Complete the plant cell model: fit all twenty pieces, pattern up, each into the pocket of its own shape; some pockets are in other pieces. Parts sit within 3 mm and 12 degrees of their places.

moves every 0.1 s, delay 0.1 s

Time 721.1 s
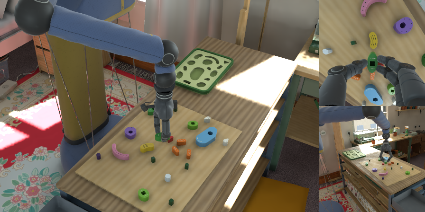C539 R509774551499600500478500598024t500477676i515523678m485523677e409647538

R532501562501486500500e541496507
R531501562501486500500e542496509
R532500563501486500500e546495512
R531500563501486500500e547497514
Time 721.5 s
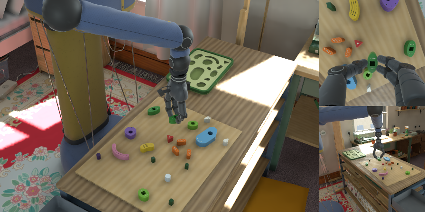C539 R522775578499600500458500591024t500477676i515523678m485523677e429645542

R531500563501486500500e549497517
R532500563501486500500e549496519
R532500563501486500500
R531500563501486500500
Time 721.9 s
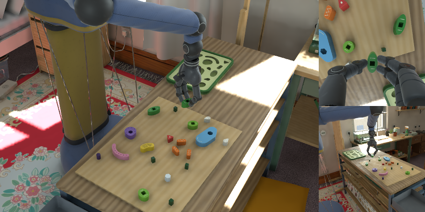C539 R535775604498600500440499580024t500477676i515523678m485523677e451645550

R531500563501486500500e550498528
R531501563500486499500e550497531
R532500562500487499500e548497533
R531500562501487500500e547498536
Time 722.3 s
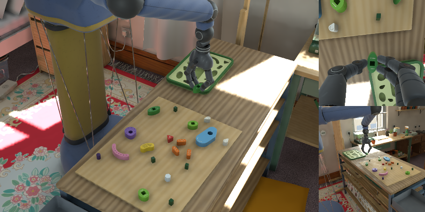C539 R548775631498600500425498566024t500477676i515523678m485523677e474645563

R530500559501487500500e543498536
R528501557501487499500e539498536
R525500551500489499500
R523501546500491499500
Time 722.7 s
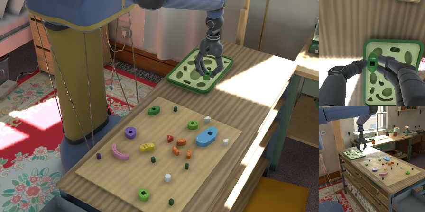C539 R560775656498600501414498551024t500477676i515523678m485523677e494646579

R520502540501494500500
R517503534501496500500
R513505528500498499500
R510508523500499499500
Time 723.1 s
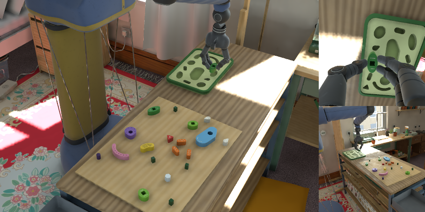C539 R568775672497600501410497543024t500477676i515523678m485523677e505648593

R506510513
R502510505
R500507501
R500504501
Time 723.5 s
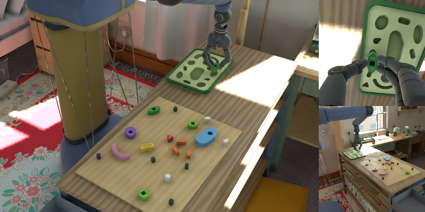C539 R570779676498600501410497543024t500477676i515523678m485523677e509651598

hold
hold
hold
R499502501i500493498m500495499
R499504501
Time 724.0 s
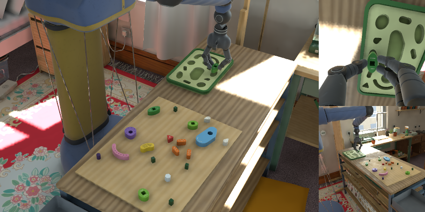C539 R570780676498600502410498543024t500477676i515523678m485523677e509652598

R499506501499500499500
R500506501e501496502
R500506501
R500506502
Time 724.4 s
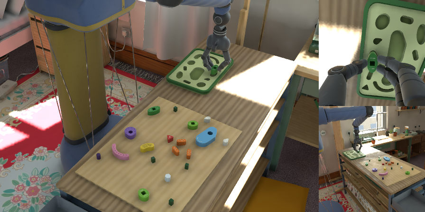C539 R570782676499600501410499543024t500477676i515523678m485524678e510653598

R499506502499500499500
R499506501
R499506501
R500507501
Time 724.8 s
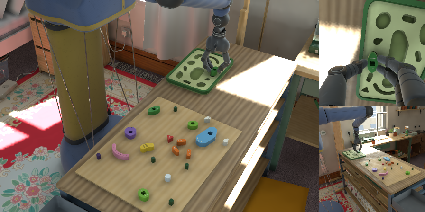C539 R570784676500600500410500543024t500477676i515523678m485524678e510654599

R500507502
R500505502
R500503501
hold
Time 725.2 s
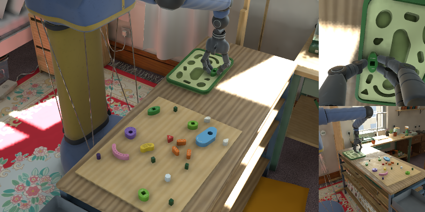C539 R570786676500600500410500543024t500477676i515523678m485524678e510655599

hold
hold
Rt500503499i500497499m500497499
Rt500499500i500501500m500501500
Rt500498500i500502500m500502500
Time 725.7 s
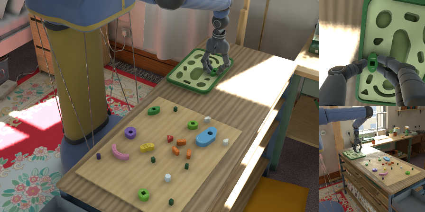C539 R570786676500600500410500543024t500477677i515523678m485524678e510655599

Rt500497500i500503500m500503500
Rt500497500i500503500m500503500
hold
R500501501t500497500i500501500m500501500
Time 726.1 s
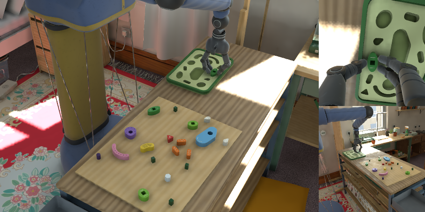C539 R570786676500600500410500543029t500475676i515527678m485527678e510655599

hold
Rt500497501i500499500m500499500
R500500501t500496501
R500495501
R500487500
R497482494t500497501
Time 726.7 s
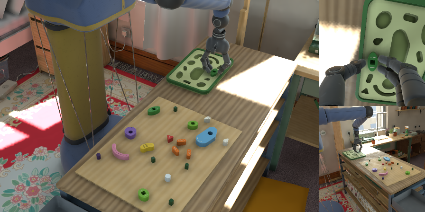C539 R570785676500600500410500543032t500472677i515527678m485527678e510655599

R493481484500501500500t500499500
R488485471500505500500t500501500i500501500
R484492460500508500500t500501500e474486470
R481497451500511501500
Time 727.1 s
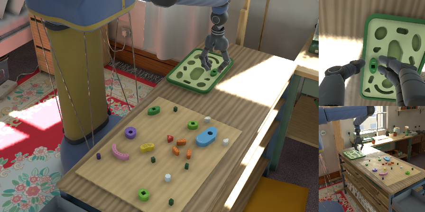C539 R566778667500600500412500547033t500471677i515527678m485527678e505650592

R479499444500514501500
R477500440500516500500
R475501437500517500500e454494460
R474501436500518501500
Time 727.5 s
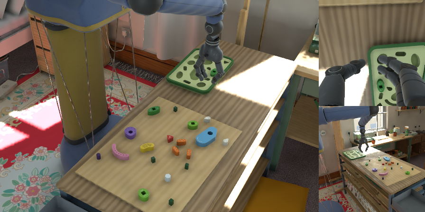C539 R558777642500600500424500565033t500471677i515527678m485527678e489648575

R475500436499518501500
R475500436499517500500
R475500436500517500500e450496470
R475501436500517500500e452496474
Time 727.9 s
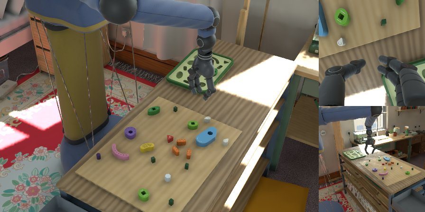C539 R547777613500600500443500582033t500471677i515527678m485527678e469648559

R476500437499517501500e454497477
R476501438499517501500e457498481
R476500439499516500500e457497483
R478500445499514500500e462499486
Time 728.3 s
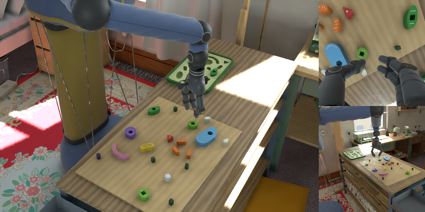C539 R537777586499600501466499594033t500471677i515527678m485527678e449648548

R480499450499514500500e467499489
R483500458499511500500e473498492
R486500462499508500500e478497494
R488501468500506500500
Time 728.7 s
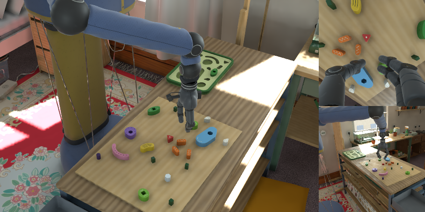C539 R530777565500600500483500599033t500471677i515527678m485527678e434649543

R490503474
R492505482499501500500m500501500
R495506490
R498506496
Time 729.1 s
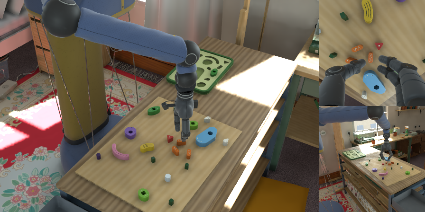C539 R526779554500600501488499599033t500471677i515527678m485527678e428650541

hold
R500501501
hold
hold
R499506502t500504500i500496500m500496500
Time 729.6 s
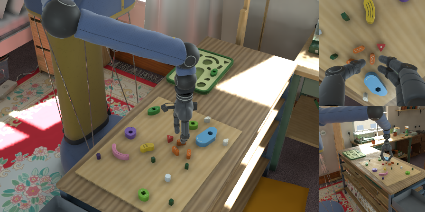C539 R526780553500600500488500599034t500471677i515527678m485528678e427651541

R499511502500500501500t500504499i500498500m500498500
R500514502t500503500i500497500m500497500
R500513501t500503499m500498499
R500510501t500506499i500496499m500496499
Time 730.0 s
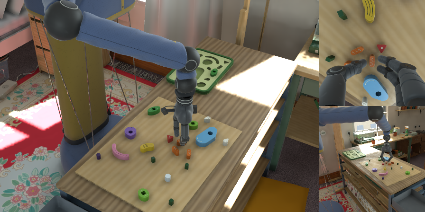C539 R526784553499600500488499599027t500475677i515525678m485525678e429653541

R500506502t500499500i500499500m500499500
R500503502t500498500
Rt500497501
hold
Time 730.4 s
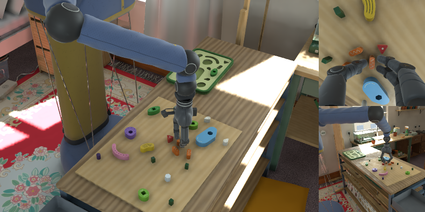C539 R526787553499600500488500599025t500476676i515523678m485523678e429655541

hold
Rt500505500i500495500m500495500
Rt500506500
Rt500506500
Rt500505500i500495500m500495500
Rt500505500i500495500m500495500
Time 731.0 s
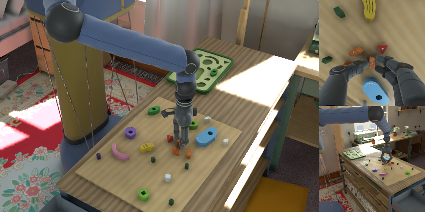C539 R526787553499600500488500599016t500480677i515519678m485519678e429655541

Rt500503500m500495500
Rt500503498i500499499m500499499
Rt500506497i500497498m500497498
Rt500510495i500494497m500495497
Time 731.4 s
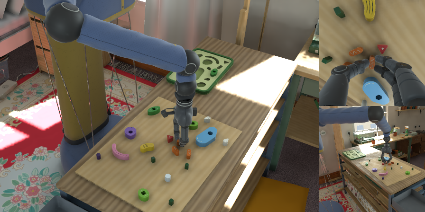C539 R526787553499600500488500599012t500482677i515517678m485517678e429655541

Rt500509497m500494498
hold
Rm500494498
hold
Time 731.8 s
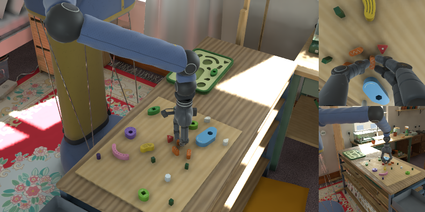C539 R526787553499600500488500599011t500484676i515517678m485517678e429655541

Rm500493498
hold
R500496501
R500489501e498489500
R501482506500499500500e500486501
R505479514e503484502
